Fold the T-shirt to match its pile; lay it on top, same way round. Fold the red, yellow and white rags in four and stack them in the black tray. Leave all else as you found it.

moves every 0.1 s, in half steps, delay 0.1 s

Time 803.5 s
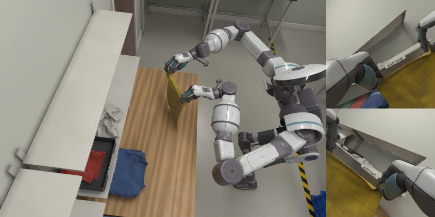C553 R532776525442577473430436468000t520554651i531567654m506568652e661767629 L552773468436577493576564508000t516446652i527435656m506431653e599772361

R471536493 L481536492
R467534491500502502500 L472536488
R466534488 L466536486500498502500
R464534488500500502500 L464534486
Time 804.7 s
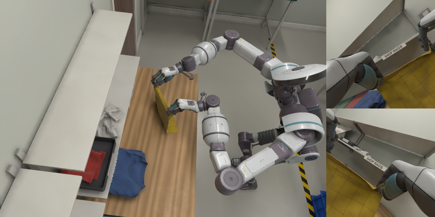C553 R512799517439574472432433470000t520554651i531567654m506568652e645783619 L533797461434574489573567511000t516446652i527435655m506431653e603784355

R471538491499500504500 L474540490500498502500
R473540492 L472538488499496504500e505516497
R475540492 L474538490e504514499
R477534495500500502500 L477534493500498502500e504516499
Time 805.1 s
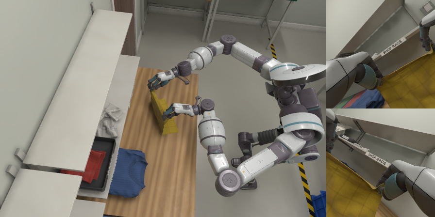C553 R506808515438573472433432470000t520554651i531567654m506568652e642789615 L528805459433573487572569513000t516446652i527435655m506431653e604788355

R480532496 L481532492500498502500e502514498
R484524496 L485524495
R488516497500502502500 L489516495500498500500
R494506501 L495506497500498500500
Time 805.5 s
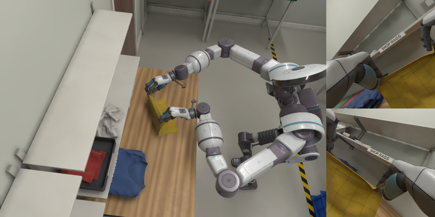C553 R502814514438573471434431470000t520554651i531567654m506568652e640794613 L524811458432572487571569513000t516446652i527435655m506431653e604790355

hold
R500498502
hold
hold
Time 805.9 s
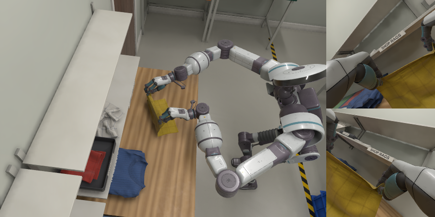C553 R502815514437572471434431471000t520554651i531567654m506568652e640795612 L523812457432572486571569514000t516446652i527435655m506431653e604791355

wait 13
R502502502 L500504500
R503508505 L502510500
R507514506 L503516503
R511518507 L507518504500502498500
